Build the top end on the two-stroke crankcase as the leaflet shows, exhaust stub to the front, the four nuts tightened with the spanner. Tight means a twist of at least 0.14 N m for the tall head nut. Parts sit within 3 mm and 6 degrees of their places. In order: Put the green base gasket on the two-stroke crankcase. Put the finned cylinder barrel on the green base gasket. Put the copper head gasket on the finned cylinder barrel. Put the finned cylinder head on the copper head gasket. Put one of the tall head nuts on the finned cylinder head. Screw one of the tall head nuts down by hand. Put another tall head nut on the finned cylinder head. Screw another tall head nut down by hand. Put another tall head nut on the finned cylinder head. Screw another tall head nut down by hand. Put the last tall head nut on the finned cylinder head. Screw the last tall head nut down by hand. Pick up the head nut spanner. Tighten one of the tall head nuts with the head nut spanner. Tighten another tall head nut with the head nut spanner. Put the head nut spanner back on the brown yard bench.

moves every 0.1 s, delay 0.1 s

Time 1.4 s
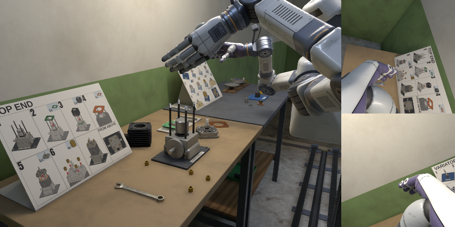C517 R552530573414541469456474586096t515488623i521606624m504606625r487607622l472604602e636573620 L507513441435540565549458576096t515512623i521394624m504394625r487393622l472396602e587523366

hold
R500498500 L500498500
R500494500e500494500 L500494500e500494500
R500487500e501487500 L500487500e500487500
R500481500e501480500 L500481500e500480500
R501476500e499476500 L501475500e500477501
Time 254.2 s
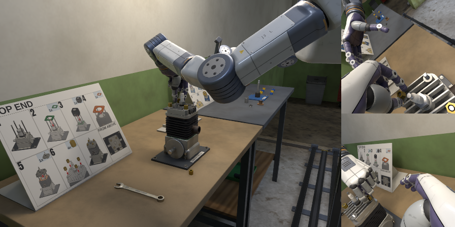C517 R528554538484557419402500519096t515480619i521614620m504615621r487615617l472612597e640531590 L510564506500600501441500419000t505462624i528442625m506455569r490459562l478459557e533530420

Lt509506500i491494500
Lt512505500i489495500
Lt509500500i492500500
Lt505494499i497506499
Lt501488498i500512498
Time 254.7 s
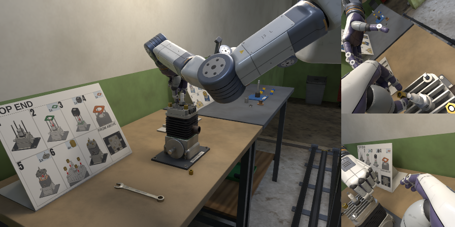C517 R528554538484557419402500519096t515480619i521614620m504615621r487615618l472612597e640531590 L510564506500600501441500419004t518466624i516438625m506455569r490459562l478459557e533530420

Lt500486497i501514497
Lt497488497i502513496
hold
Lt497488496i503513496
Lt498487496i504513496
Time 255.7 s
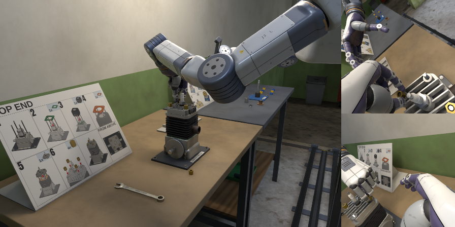C517 R528554538484557419402500519096t515480619i521614620m504615621r487615618l472612597e640531590 L510564506500600500441500419000t510462625i523443625m506455569r490459562l478459557e533530420

Lt497498500i503500500
Lt496501500i504497500
hold
Lt501504499i499495500
Lt507506500i493494500
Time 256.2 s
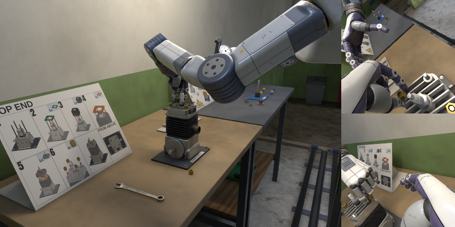C517 R528554538484557419402500519096t515480619i521614620m504615621r487615618l472612597e640531590 L510564506500600501441500419000t505463625i527441625m506455569r490459562l478459557e533530420

Lt511506500i489495500
Lt511502500i491498500
Lt507497499i495504499
Lt502490498i499510498
Lt500486497i501514497
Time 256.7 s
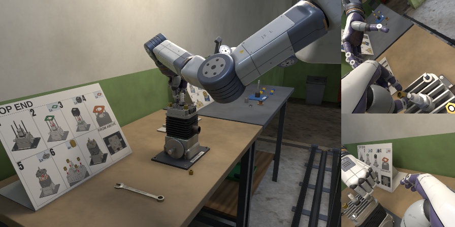C517 R528554538484557419402500519096t515480619i521614620m504615621r487615617l472612597e640531590 L510564506500600501441500419002t518465624i516439625m506455569r490459562l478459557e533530420

Lt497488497i502513497
hold
Lt497488496i503512496
hold
Lt498487496i503513496
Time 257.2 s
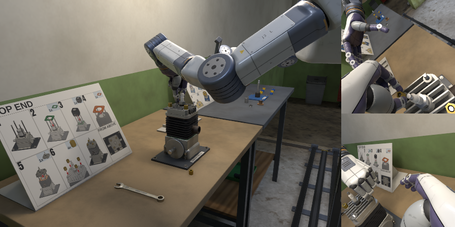C517 R528554538484557419402500519096t515480619i521614620m504615621r487615617l472612597e640531590 L510564506500600501441500419001t515464625i517441626m506455569r490459562l478459557e533530420

Lt499486496i503513496
Li503513496
Lt500485497
Li501513496
Lt497497500i503501500
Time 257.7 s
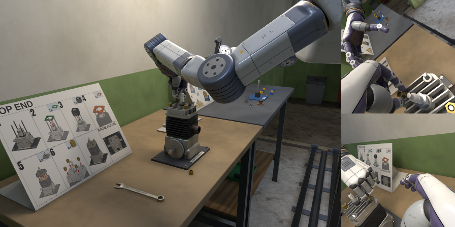C517 R528554538484557419402500519096t515480619i521614620m504615621r487615617l472612597e640531590 L510564506500600501441500419000t509462625i523443626m506455569r490459562l478459557e533530420

Lt495500499i504499499
Lt496501499i504497499
Lt499503500i501496500
Lt505505500i496494501
Lt510506500i490494500
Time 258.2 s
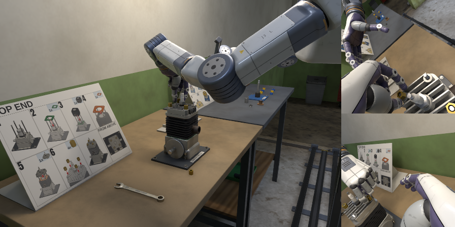C517 R528554538484557419402500519096t515480619i521614620m504615621r487615617l472612597e640531590 L510564506500600501441500419002t506464625i526440625m506455569r490459562l478459557e533530420

Lt512504500i489496500
Lt508499499i493501499
Lt504493499i498508499
Lt501487497i501513497
Lt501487497i502514497
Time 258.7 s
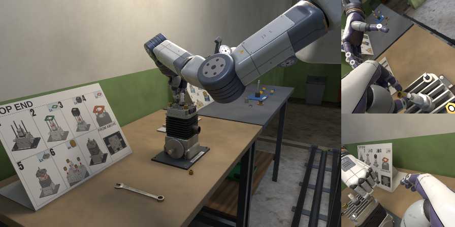C517 R528554538484557419402500519096t515480619i521614620m504615621r487615618l472612597e640531590 L510564506500600501441500419001t518464624i516440625m506455569r490459562l478459557e533530420

Lt497488497
hold
Lt497488496i503513496
Lt498487496
Lt499486496i504513495
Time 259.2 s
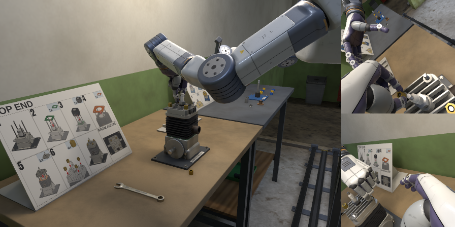C517 R528554538484557419402500519096t515480619i521614620m504615621r487615617l472612597e640531590 L510564506500600501441500419000t514464624i518441626m506455569r490459562l478459557e533530420

Lt499486496
Lt500485497i502513496
hold
hold
Lt497499499i504500499
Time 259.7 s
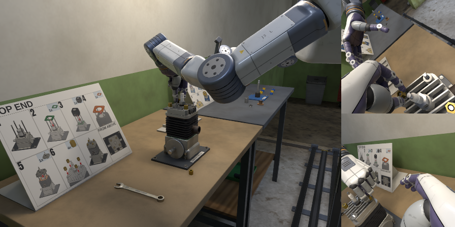C517 R528554538484557419402500519096t515480619i521614620m504615621r487615617l472612597e640531590 L510564506500600501441500419000t509462625i523444626m506455569r490459562l478459557e533529420

Lt495501499i505498499
Lt497502499i504497500
Lt502504500i498494501
Lt508506500i492494500
Lt512505500i489495500
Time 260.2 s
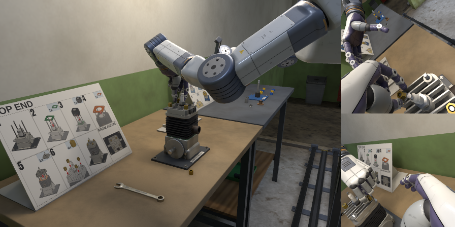C517 R528554538484557419402500519096t515480619i521614620m504615621r487615618l472612597e640531590 L510564506500600501441500419003t508465624i524438625m506455569r490459562l478459557e533530420

Lt510502500i491499500
Lt506496499i496505499
Lt502489498i500511498
Lt501486497i502514497
Lt497488497i502513497
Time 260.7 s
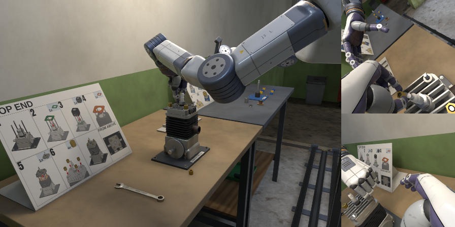C517 R528554538484557419402500519096t515480619i521614620m504615621r487615617l472612597e640531590 L510564506500600501441500419001t518464624i516440625m506455569r490459562l478459557e533530420

L500501500
L500501500i503513496
Lt498487496
Li503513495
Lt499486496i502513495
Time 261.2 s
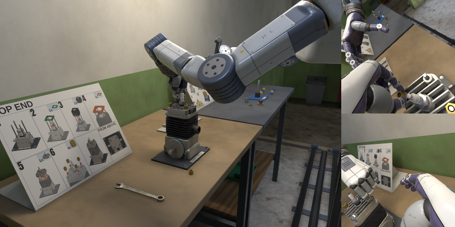C517 R528554538484557419402500519096t515480619i521614620m504615621r487615617l472612597e640531590 L510564506500600501441500419000t514464624i519441626m506455569r490459562l478459557e533530420

Lt500485497i502513496
hold
Li500512496
Lt497498499i503501499
Lt495500499i504498499
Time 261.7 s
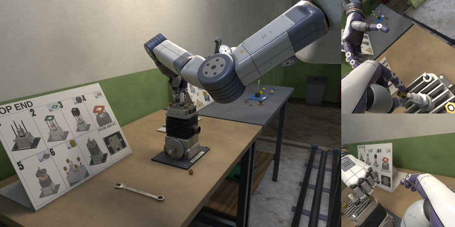C517 R528554538484557419402500519096t515480619i521614620m504615621r487615618l472612597e640531590 L510564506500600501441500419000t508462625i524444625m506455569r490459562l478459557e533530420

Lt496501500i504497500
Lt500503500i500495501
Lt506505500i495494501
Lt511505500i490495500
Lt512504500i490497500
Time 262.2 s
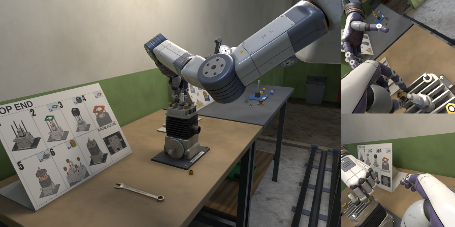C517 R528554538484557419402500519096t515480619i521614620m504615621r487615618l472612597e640531590 L510564506500600501441500419005t510466624i522437626m506455569r490459562l478459557e533530420

Lt508498499i494502499
Lt503492498i498509498
Lt500486497i501514497
Lt497488497i502513497
Lt497488497
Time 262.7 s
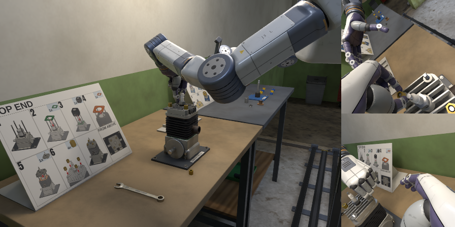C517 R528554538484557419402500519096t515480619i521614620m504615621r487615618l472612597e640531590 L510564506500600501441500419001t517464624i516440625m507455569r490459562l478459557e533530420

Li503512496
Lt498488496i503512496
Lt499487496i503513496
Lt499486496
Li502513496
